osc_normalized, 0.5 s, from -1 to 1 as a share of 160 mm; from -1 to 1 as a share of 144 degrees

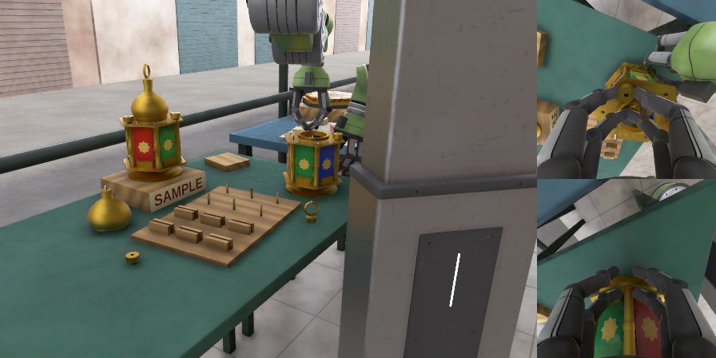R 392 -18 42, -13 35 -93, -93 -36 0, 17, tips 19 -17 147, 18 17 147, -18 16 146, -18 -15 146. L 405 65 163, -11 5 -99, -48 -88 1, 16, tips 18 15 146, 18 -17 146, -18 -3 146, -18 7 146. Base. Camera -697 400 422, 92 -19 -34, -20 -98 0

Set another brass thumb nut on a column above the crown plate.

[0.000, 0.000, 0.000, 0.000, 0.000, 0.000, 0.72, 0.000, 0.000, 0.000, 0.000, 0.000, 0.000, 0.000, 0.000, 0.000, 0.000, -0.012, -0.005, 0.002, -0.002, 0.008, 0.000, 0.000, 0.000, 0.70, 0.000, 0.126, 0.056, 0.000, -0.170, 0.080, 0.000, -0.181, 0.111, 0.000, 0.180, 0.105, 0.000, 0.000, 0.000]
